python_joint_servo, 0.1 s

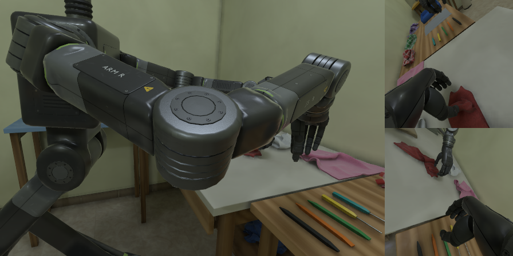R joints 69 40 -54 82 84 -72 -25, 570 -180 942, 0 0 -100, 53 85 0, 37, tips 15 21 124, 21 73 125, 4 73 125, -12 73 122, -28 75 109. L joints 76 26 -75 56 96 -66 -48, 608 143 854, -4 10 -99, -34 94 10, 52, tips 15 -13 124, 21 -80 126, 4 -81 125, -13 -81 121, -27 -83 110. Torso joints 280. Base. Camera 235 -663 1139, 13 96 -26, 99 -12 4
right.servo_j([1.200, 0.694, -0.944, 1.423, 1.462, -1.260, -0.445])
right.gripper.move(0.037)
right.move_thumb(0.015, 0.021, 0.124)
right.move_index(0.021, 0.073, 0.125)
right.move_middle(0.004, 0.073, 0.125)
right.move_ring(-0.012, 0.073, 0.122)
right.move_little(-0.028, 0.075, 0.109)
left.servo_j([1.333, 0.459, -1.312, 0.971, 1.681, -1.143, -0.833])
left.gripper.move(0.052)
left.move_thumb(0.015, -0.013, 0.124)
left.move_index(0.021, -0.080, 0.126)
left.move_middle(0.004, -0.081, 0.125)
left.move_ring(-0.013, -0.081, 0.121)
left.move_little(-0.027, -0.083, 0.110)
torso.move(0.280)
base.move(0.000, 0.000, 0.000)

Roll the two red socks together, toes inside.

right.move_middle(0.004, 0.072, 0.125)
right.move_ring(-0.012, 0.072, 0.121)
right.move_little(-0.027, 0.076, 0.109)
left.servo_j([1.307, 0.463, -1.298, 0.971, 1.685, -1.111, -0.856])
